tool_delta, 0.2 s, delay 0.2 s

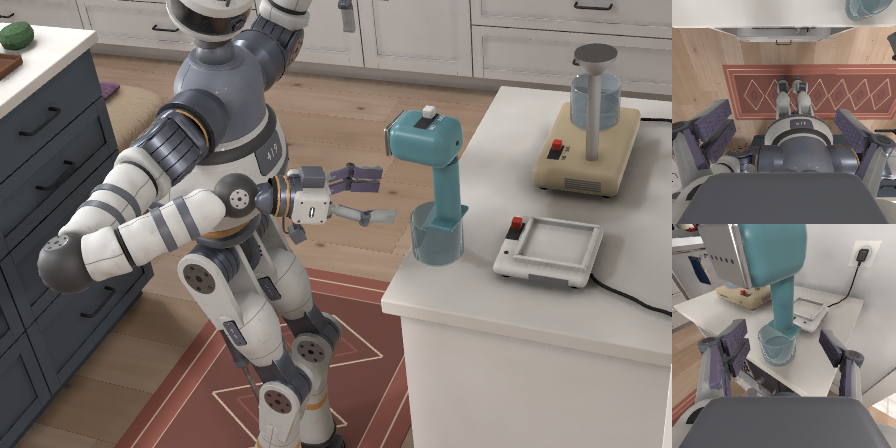R -32 896 1303, 94 27 21, 20 4 -98, 90. L -35 726 1615, 0 100 0, -39 0 -92, 120. Camera 1944, -7 58 81, 99 12 0

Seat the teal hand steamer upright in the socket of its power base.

R495503522506515494500 L500500500500500500500
